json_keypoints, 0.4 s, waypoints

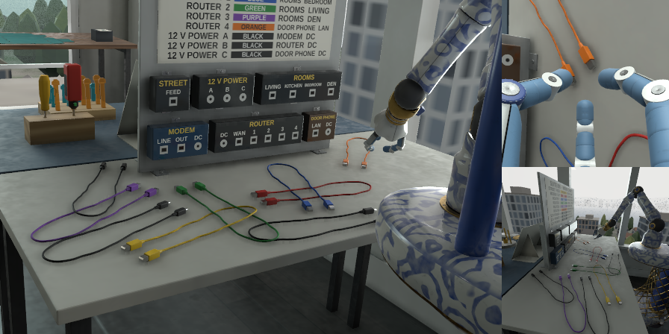R 576 -148 897, 66 -25 -70, -65 26 -71, 29, tips 0 -23 147, 20 11 147, -20 11 147. Base. Camera -645 831 1315, 85 -41 -32, -41 -91 7
{"arm": {"points": [496.0, -117.8, 981.3, 591.9, -154.6, 914.5, 559.5, -141.8, 879.3], "thumb": [0.0, -22.7, 146.9], "index": [19.9, 11.1, 146.9], "middle": [-19.9, 11.1, 146.8]}, "base": [0.0, 0.0, 0.000]}

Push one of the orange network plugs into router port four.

{"arm": {"points": [552.8, -89.3, 958.8, 632.8, -152.6, 891.0, 604.8, -131.2, 856.1], "thumb": [0.0, -22.8, 146.9], "index": [20.0, 11.1, 146.9], "middle": [-20.0, 11.2, 146.9]}}
